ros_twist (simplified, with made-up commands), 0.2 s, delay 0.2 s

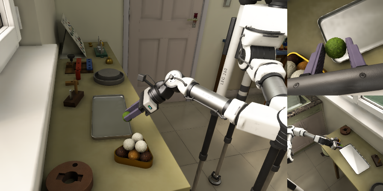R 658 -234 897, 54 -50 -68, -68 -73 0, 39. Camera 1079 306 1352, -59 -65 -48, -76 65 6

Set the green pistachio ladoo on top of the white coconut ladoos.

twist: {linear: {x: 0.073, y: 0.192, z: 0.037}, angular: {x: 0.00, y: 0.00, z: 0.31}}
gripper: {position: 0.037}
